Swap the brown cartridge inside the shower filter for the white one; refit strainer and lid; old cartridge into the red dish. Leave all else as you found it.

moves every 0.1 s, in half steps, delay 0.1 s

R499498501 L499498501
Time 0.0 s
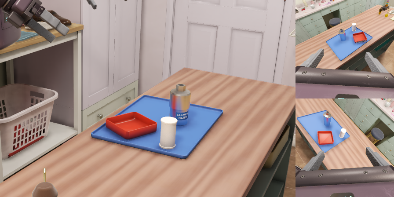C520 R449565543577562514543465417110e324545538 L471564677550550429414521454110e395553784

B504499500
B513495500
B526491500
B537487500
B545484500
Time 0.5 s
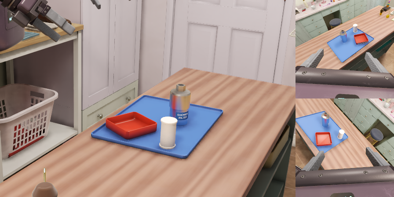C520 R458564540577562513543465417110e333545534 L479564673550550429414522454110e405553779

L507504496 B549483500
B549484500
B544485499
B536487499
B525491500
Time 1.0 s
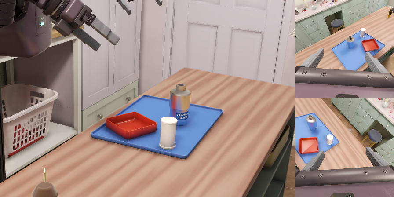C520 R483565527577562514543465417110e356545523 L505565660549550429413521455110e428553768

B513496500
hold
hold
hold
hold
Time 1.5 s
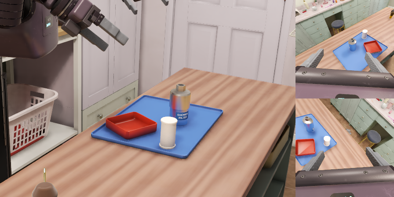C520 R484564527577562513543465417110e359545522 L506564660550550429414522454110e431553767

R506504498
hold
hold
hold
hold
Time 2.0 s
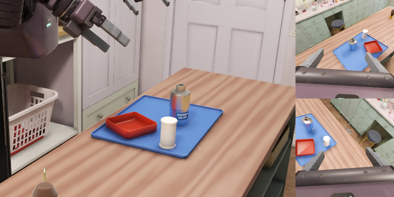C520 R485565526577562514543465417110e360545521 L507564659550550429414521455110e432553767

R501498501500502500460 L500502500500500500468
R517500501503506503460 L509514489499500501500
R535504504505514506460 L518530478497500503500
R556506509509522510500 L528548465494502502500
R570506513510528515460 L528564454493502504500
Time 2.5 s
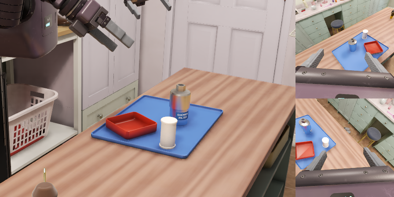C520 R493566527575565509536471411083e370544515 L511571655548549428413519455095e438557765

R571510523510530515465 L520574447491502505500
R561512529512530513500 L512572450491502505500
R534508523508522509500 L502548466494502502500
R512504516504512504500 L498522483496502501500
R501500513501506501500 L496512493
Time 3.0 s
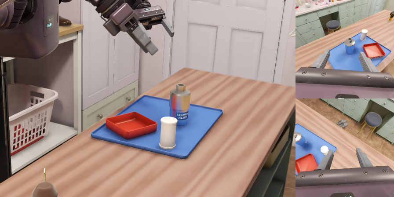C520 R507569532569573499518482403048e400552506 L515586643545546424411513456078e447566761

R502502514501504501500e528504499 L498510494e509508498
R509504513501504501500e524496500 L501512492499500501500e509504498
R512504513503504503500e521490500 L502514490e513510494
R508504512503506503500e518488503 L503514492497500500500
R505500512503506503500e515482502 L501514492e504506499
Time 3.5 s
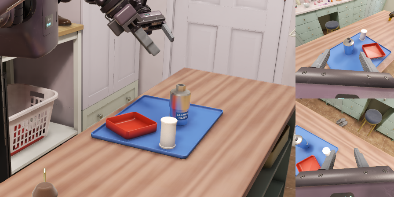C520 R509570535567574497514484402048e405551506 L516590641544545423411511456078e449568760

R502502511501506501500e515482502 L499510493499500501500e510512494
R504502510501506501500e514484504 L501510492
R506502510503506503500 L502514490499500501500
R515512529507512507500e538468507 L508532476496502501500
R521526554509524513500e563446514 L515558460493502504500
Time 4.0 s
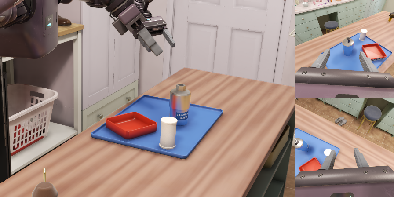C520 R511572539564577495507488401048e411546507 L517595637543545422411510456078e451572757

R520530568510530515500e574434523 L523572450491502505500
R511536573510532515500e572434530 L523576448490504506500
R501536571512532513500e570440537 L518570452491502505500
R496534568513532515500e564440542 L514558458493502504500
R492534566513532515500e560442546 L509544468494502502500
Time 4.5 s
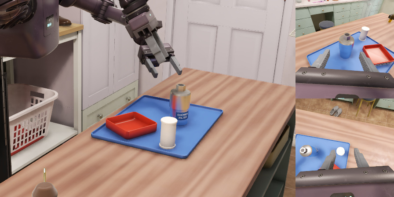C520 R515582558549586487479498402048e429528516 L523614623539540417409501458078e459586747

R492534563513532515500e554444551 L507530478
R498534561513532515500e553448557 L504516489
R506530558513532515500e553450563 L500506497
R515526556513530515500e551456567
R521524554512530513500e550462571
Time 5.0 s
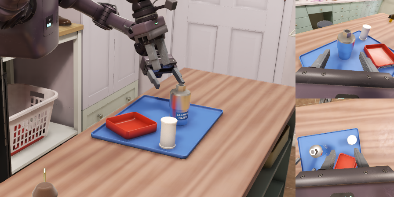C520 R516591574532594486450504413048e443514532 L525619620539539417409500458078e460589744

R525524553513532512500e553480568
R528524553515532514500e557500562
R527524551513530515500
R525522550513530515500
R525522550513532515500e544510562
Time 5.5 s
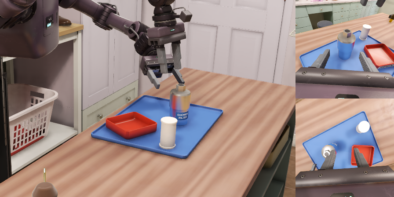C520 R524598588515598490426504433048e457513548 L525619620539539417409500458078e460589744

R527522551512532513500e541512565
R527520551512528511500e542522559
R524520548512524511500e541532552
R520516538508518509500
R513512526505514506500
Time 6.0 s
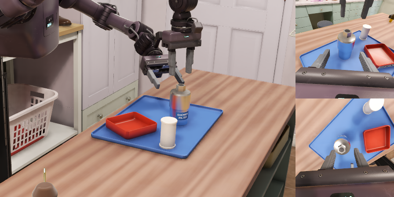C520 R531603602501600498412500453048e467519563 L525619620539539417409500458078e460589744

R505506514504508502500
hold
hold
R497498497500500500500
hold
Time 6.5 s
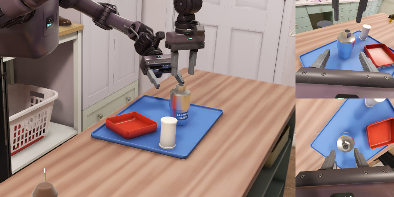C520 R532604604500600500410500457048e468520565 L524619620539539417409500458078e460589744

hold
L501508492
L504522480
R496508498 L509542465
R495520497500502500500 L514556456
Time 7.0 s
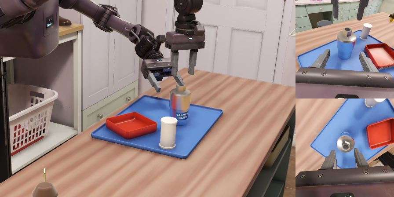C520 R532605604500600500410500456048e469520565 L526624616539539417409500458078e462592740

R495526497500504500500 L517556450
R496526498 L517548453
R494526500 L515536457
R494524500 L515526460
R496524501 L512516465
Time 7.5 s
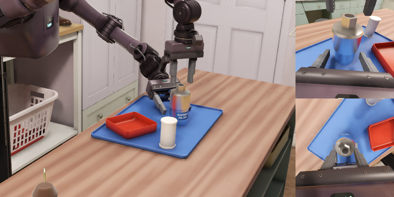C520 R532613603500600500409500458048e470524563 L531637604538539416409500458078e467599727

R497522500 L509508474
R499514499 L505502485
R497506500
hold
R497498500500500500460 L497498500497500500460
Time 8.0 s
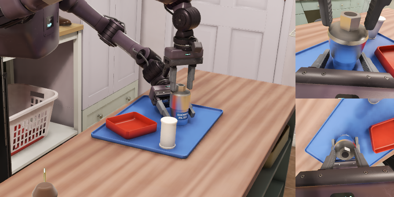C520 R532616603500600500409500458048e471526563 L533638600539539417409500458078e468600723

R497498500500500500460 L497500500499500501460
R497498500500500500460 L497500500500500500460
R497498500500500500460
R497498500500500500470 L499498501500500500460
L497498500500500500490
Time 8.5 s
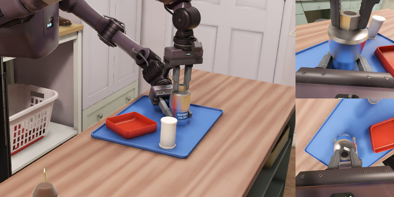C520 R532616603500600500409500458024e471526563 L533638600538539416409500458058e468601723

L497498500500500500490
L497498500500500500490
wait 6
R496498498
R496496498 L496496501
hold
R496496498
hold
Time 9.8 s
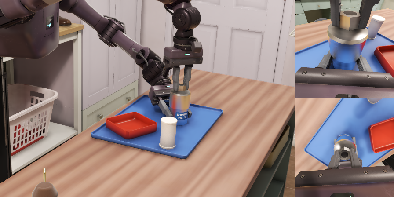C520 R531616603500600500409500458024e471526563 L533638600538539416409500458058e468601723

hold
R497498500500488500500
R497498500500472500500
R496498498500446500500 L497498500
R496496498500418500500e495478518
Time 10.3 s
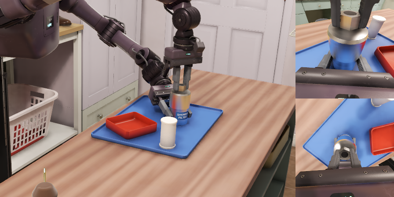C520 R531616603500600500420500440024e470525563 L533638600539539417410500457058e468601723

R496496498499404499500
R497496500499400499500e499492511
R497498500500400500500e504508504
R497498500500402500500
R497496500500402500500e501500507
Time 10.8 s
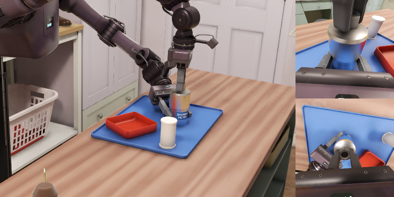C520 R531616603499600500500500400024e469521565 L533638600539539416409500458058e468601723

R497496500500400500500e505508503
R497498500500400500500e504506502 L497498500
R497498500501402499500e503502503
R497496500501402499500e501502504
R497496500500400500500e502504506
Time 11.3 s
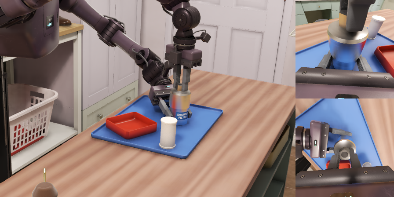C520 R531616603499600500580501441024e469521565 L533638600539538416409500458058e468601723

R497496503499400499500e504504507
R497498503501400499500e503504503
R496498501501400499500
R497496500501402499516e498490510
R496496501501430499500
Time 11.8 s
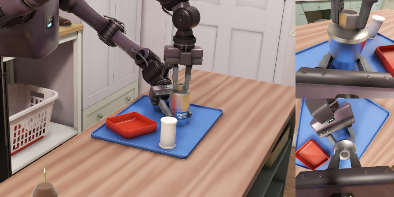C520 R531616603500600500595501530024e469520566 L533638600539538416409500458058e468600723

R497498503501472499500
R497498503500494500500
hold
hold
hold
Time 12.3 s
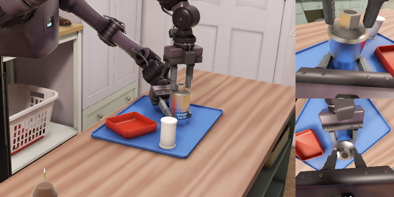C520 R531615604499600500591501542040e469519567 L533638600538539416409500458058e468600723

hold
R496498498501546499500
R497498500501590499500
R499500499500606500500
R497500500499606501500
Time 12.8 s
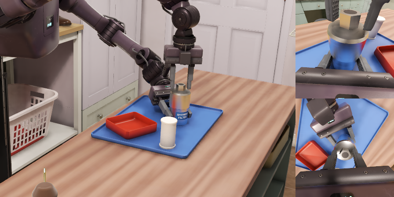C520 R531615603500600500600500490040e470523564 L533638600539539416409500458058e468600723

R497498500499606499500
R497498500499606499500
R496498498500606500500e504512502
R497498500500606500500e502504506
R496498501499606499500e502504506
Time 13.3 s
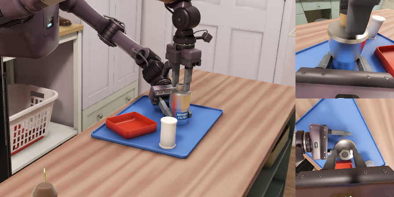C520 R531615603500600500545500411040e471527562 L533638600538539416409500458058e468600723

R496498501500606500500e502502506
R497498500500606500500e502504506
R499498499500606500500e504502507
R496500498500606500500e502500509
R497498500499608499500e502502506
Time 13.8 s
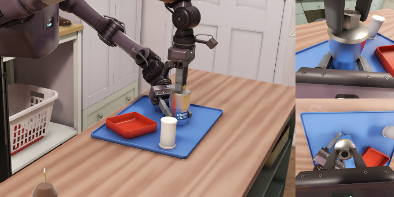C520 R531615603500600500449500414040e471527562 L533638600538539416409500458058e468600723

R496498501499608499500e504502507
R497498500500606500500e502504506
R497498500500606500500e502506506
R497498500500606500500e502504506
R497498500500606500500e504506504
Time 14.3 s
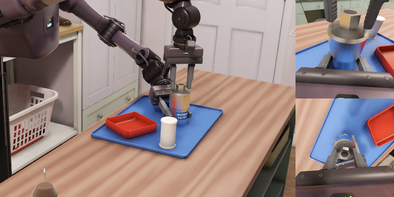C520 R531615603500600500400500497040e471527562 L533638600538539416409500458058e468601723

R497498500500606500500e502502506
R496498498500606500500e502502506
R496498498500606500500e502504506
R497498500500608500500e502504506
R497498500499608499500e505506506
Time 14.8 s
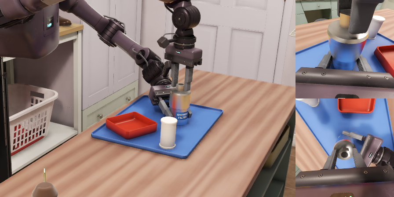C520 R531615603500600500445500583040e471527562 L533638600538539416409500458058e468601723

R497498500499606499500e504502507
R496500498500598500500
R497498500500562500500
R497500500
hold
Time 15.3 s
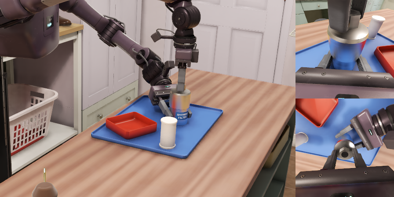C520 R532615603500600500509500600040e472528562 L533638600538539416409500458058e468600723

R496498501500500500460
hold
hold
hold
hold
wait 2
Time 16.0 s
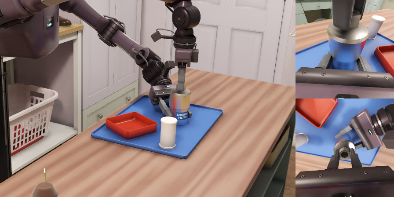C520 R531615603500600499509501600025e472528562 L533638600539539416409500458058e468600723

hold
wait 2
R497498500501454499500e498488510
R497498500501410499500
R497498500500394500500
R497498500500394500500e495478518
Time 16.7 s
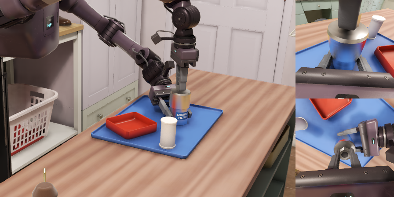C520 R531615603500600500457500590024e470525563 L533638600539539416409500458058e468601723

R497498500500394500500
R497498500500394500500e499490514
R497498500500394500500e502504506
R497498500500394500500
R497498500500394500500e502502506
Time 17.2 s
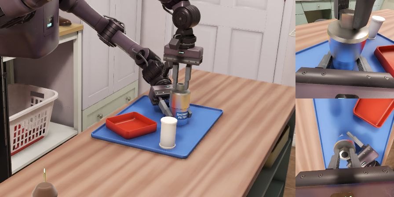C520 R531615603499600500401499513024e469521565 L533638600539539416409500458058e468601723

R497498500501394499500e506508500
R497500500501394499500e506510500
R497498500501392499500
R497498500500392500500e502502506
R497498500499394499500e504508502
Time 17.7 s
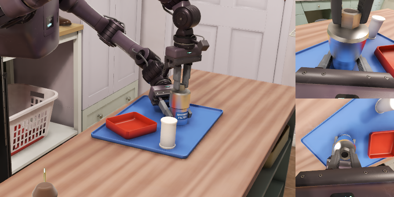C520 R531615603499600500437499423024e469521566 L533638600539539416409500458058e468600723

R497500500501394499500e503506500
R497498500501394499500e501504501
R497498500501394499500e503504503
R497498500501394499500e503502503
R497498500501394499500e503502503
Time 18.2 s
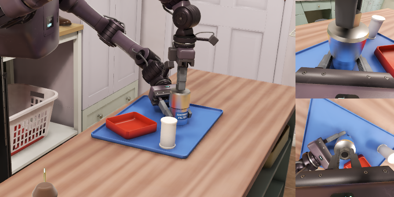C520 R531615603499600500531500405024e469521566 L533638600539539417409501458058e468600723

R497498500501392499500e503506500
R497498500501392499500e503504503
R497498500501394499500e501502504
R497498500501394499500e501504501
R497498500501394499500e504508499
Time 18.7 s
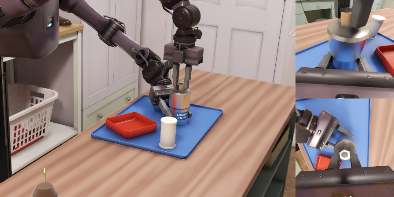C520 R531615603500600500597500475024e469521566 L533638600539539417409500458058e468601723

R497498500501394499500
R497498500501394499500
R497498500500392500500
R497498500500400500516e497488518
R497498500500440500500
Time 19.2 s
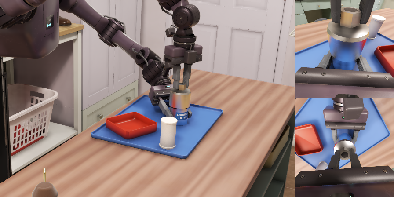C520 R531615603500600500574500567024e467517568 L533638600539539417409500458058e468600723

R497498500500478500500
hold
hold
R497498500501502499500
hold
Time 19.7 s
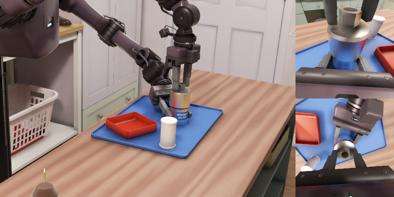C520 R531614603500600500567500574040e467516568 L533638600538539416409500458058e468600723

hold
R496500498500544500500
R497498500500590500500
R497498500500606500500
R497498500500606500500
